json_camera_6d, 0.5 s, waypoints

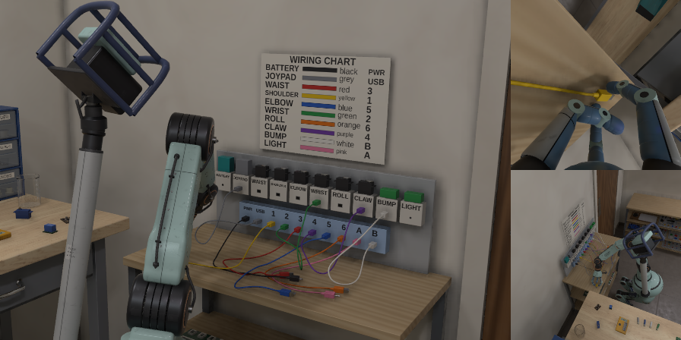R -280 250 1802, -51 79 35, -79 -59 17, 38, tips 0 29 102, 23 13 146, -23 13 147. Base. Camera 652, 1 -98 -22
{"arm": {"position": [-0.280, 0.250, 1.802], "rotation": [-0.338, 0.190, -0.922, -0.792, -0.587, 0.169], "gripper": 0.038, "thumb": [0.000, 0.029, 0.102], "index": [0.023, 0.013, 0.146], "middle": [-0.023, 0.013, 0.147]}, "base": [0.000, 0.000, 0.000]}

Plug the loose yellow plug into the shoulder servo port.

{"arm": {"position": [-0.280, 0.250, 1.801], "rotation": [-0.339, 0.191, -0.921, -0.792, -0.587, 0.170], "gripper": 0.007, "thumb": [0.000, 0.028, 0.102], "index": [0.002, 0.002, 0.138], "middle": [-0.003, 0.001, 0.138]}, "base": [0.000, 0.000, 0.000]}
